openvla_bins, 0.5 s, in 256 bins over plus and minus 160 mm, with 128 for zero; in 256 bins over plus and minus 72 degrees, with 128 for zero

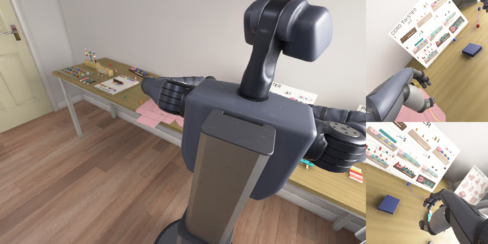R 505 56 995, -8 80 59, 77 -32 55, 34, tips 15 22 125, 24 71 126, 6 72 125, -10 40 66, -21 39 60. L 217 -74 1135, -8 81 58, -77 32 -55, 30, tips 14 -24 124, 24 -69 125, 6 -70 125, -10 -40 66, -22 -39 59. Base. Camera 723, 8 -81 -59

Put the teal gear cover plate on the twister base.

128 128 128 128 128 128 93 128 128 128 128 128 128 128 128 128 128 128 128 128 128 128 127 128 128 128 128 128 80 128 128 128 128 128 128 128 128 128 128 128 128 128 128 128 128 128 107
